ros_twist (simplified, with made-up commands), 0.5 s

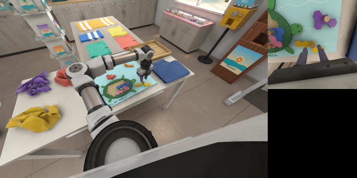R 674 -215 67, 0 0 -100, 39 -92 0, 34. Camera 241 -19 577, 57 -16 -81, -26 -97 0

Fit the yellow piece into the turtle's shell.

twist: {linear: {x: -0.002, y: 0.001, z: -0.043}, angular: {x: 0.00, y: 0.00, z: 0.00}}
gripper: {position: 0.034}
